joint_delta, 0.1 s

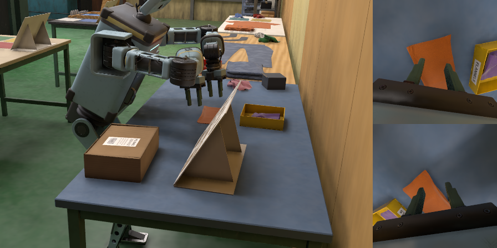R joints 112 28 -91 129 77 -95 35, 372 -89 81, 17 -7 -98, -90 40 -18, 45. L joints 118 32 -97 117 80 -80 -28, 448 85 81, 16 -7 -98, 90 -41 17, 44. Torso joints 417. Base. Camera 646 -1947 662, -15 93 -34, 98 18 3

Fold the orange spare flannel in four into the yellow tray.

R492491512477525496540500 L498483505454534498414500
